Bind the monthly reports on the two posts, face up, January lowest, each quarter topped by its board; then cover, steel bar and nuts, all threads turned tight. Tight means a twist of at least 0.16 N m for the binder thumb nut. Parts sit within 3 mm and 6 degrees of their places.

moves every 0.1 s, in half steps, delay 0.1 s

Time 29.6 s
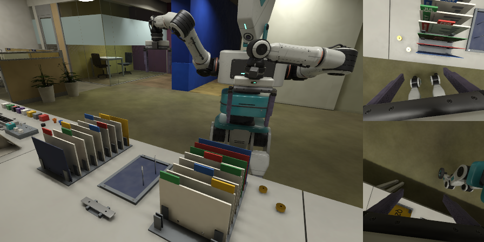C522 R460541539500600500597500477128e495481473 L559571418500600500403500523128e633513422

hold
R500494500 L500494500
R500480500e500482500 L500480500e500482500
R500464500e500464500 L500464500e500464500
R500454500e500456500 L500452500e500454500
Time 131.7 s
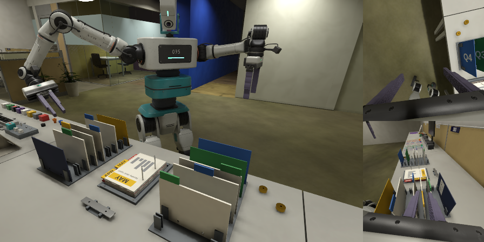C522 R358576448570557457439516423027e363479482 L576556469500600500448500415128e595502540

R483590510478476506500
R512598492479480501500
R519570489485488501500
R511528495
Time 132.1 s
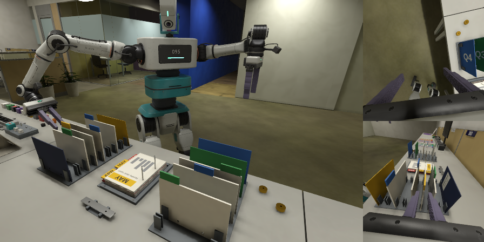C522 R356595449575553461453501412027e355500481 L576556469500600500448500415128e595502540

R502504499
hold
hold
hold
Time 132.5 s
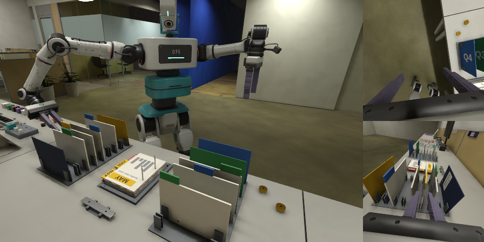C522 R357596449575553460453500412027e355503481 L576556469500600500448500415128e595502540

R511516495
R523534487
R528544484
R524540486
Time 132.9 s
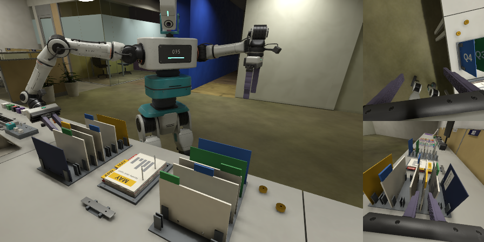C522 R360601447575553460453500412027e354505481 L576556469500600500448500415128e595502540

R514524493
hold
hold
R499500498500500500473
hold
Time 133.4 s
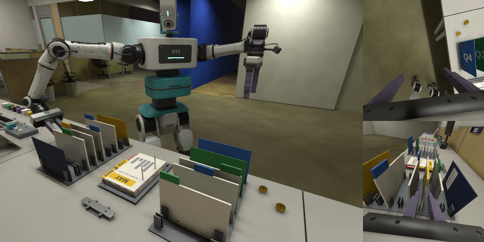C522 R363605446575553460453500412027e354508480 L576556469500600500448500415128e595502540

R500500500
hold
hold
hold
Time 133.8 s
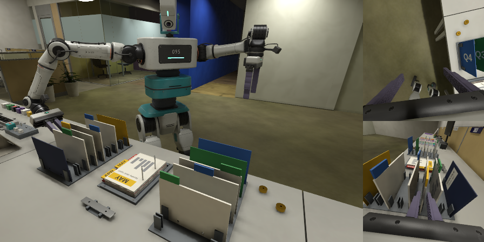C522 R363605446575553460453500412008e354508480 L576556469500600500448500415128e595502540

R500494500
R500462500
R502424499
R514406491495500494500
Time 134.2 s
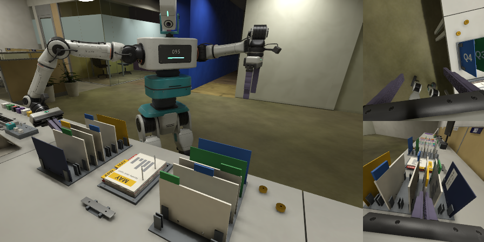C522 R362602446575553460453500412004e354505480 L576556469500600500448500415128e595502540

R532404483493502486500
R549412472497512479500
R564420463504524476500
R574432456509530478500e523430520
